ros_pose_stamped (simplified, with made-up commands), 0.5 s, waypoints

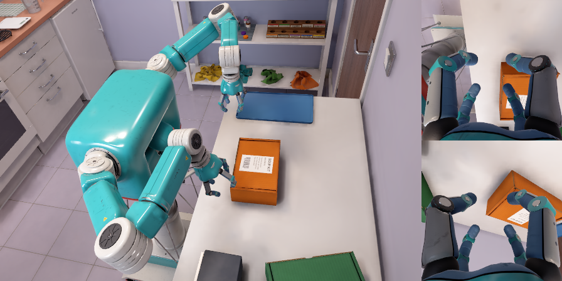R 394 -181 184, 34 15 -93, 17 96 21, 59, tips 0 -36 123, 36 0 123, 0 36 123, -36 0 123. L 353 191 176, -1 0 -100, 68 73 0, 55, tips 0 34 123, 34 0 123, 0 -34 123, -34 0 123. Base. Camera 592 -751 973, -25 66 -71, 96 24 -11
right_pose: {position: {x: 0.3938, y: -0.1805, z: 0.1844}, orientation: {x: 0.104, y: 0.976, z: 0.092, w: 0.164}}
right_gripper: {position: 0.0591}
right_thumb: {thumb_x: 0.0000, thumb_y: -0.0360, thumb_z: 0.1232}
right_index: {index_x: 0.0364, index_y: 0.0000, index_z: 0.1235}
right_middle: {middle_x: 0.0000, middle_y: 0.0365, middle_z: 0.1232}
right_ring: {ring_x: -0.0362, ring_y: 0.0000, ring_z: 0.1231}
left_pose: {position: {x: 0.3528, y: 0.1906, z: 0.1761}, orientation: {x: -0.366, y: -0.931, z: -0.001, w: 0.003}}
left_gripper: {position: 0.0551}
left_thumb: {thumb_x: 0.0000, thumb_y: 0.0343, thumb_z: 0.1231}
left_index: {index_x: 0.0340, index_y: 0.0000, index_z: 0.1232}
left_middle: {middle_x: 0.0000, middle_y: -0.0342, middle_z: 0.1231}
left_ring: {ring_x: -0.0339, ring_y: 0.0000, ring_z: 0.1230}
base: {forward: 0.0000, left: 0.0000, turn_left: 0.000}

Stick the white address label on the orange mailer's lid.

finished: true
